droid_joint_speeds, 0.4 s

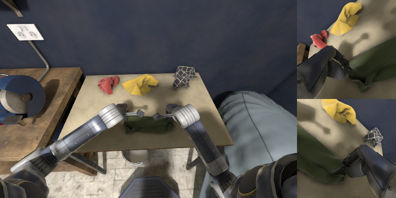R joints 53 17 -76 118 1 -88 27, 436 -133 837, 0 0 -100, 100 1 0, 0, tips 16 37 125, 22 52 126, 4 52 126, -13 48 122, -28 49 109. L joints 45 44 -90 113 14 -87 58, 451 100 837, -1 0 -100, -100 -1 1, 0, tips 16 -39 123, 21 -50 125, 7 -47 126, -12 -47 122, -27 -88 110. Torso joints 545. Base. Head -3 50. Camera 110 -4 1401, 64 -4 -77, -5 -100 0

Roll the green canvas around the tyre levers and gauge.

[-0.16, 0.15, 0.13, 0.04, 0.11, -0.12, 0.08, 1.00, 0.000, 0.000, 0.000, 0.000, 0.000, 0.000, 0.000, 0.000, 0.000, 0.000, 0.000, 0.000, 0.000, 0.000, 0.000, -0.04, 0.05, 0.11, 0.05, 0.08, -0.09, -0.03, 1.00, 0.000, 0.000, 0.000, 0.000, 0.000, 0.000, 0.000, 0.000, 0.000, 0.000, 0.000, 0.000, 0.000, 0.000, 0.000, 0.000, 0.000, 0.000, 0.000, 0.00, 0.00]
